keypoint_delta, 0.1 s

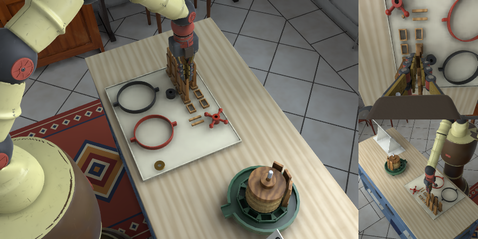R -28 1015 943, 0 100 0, -92 0 -40, 8. Base. Camera 1163, -4 81 59, 100 5 0

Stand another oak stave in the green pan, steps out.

R500497500493500496507500502 B500500500
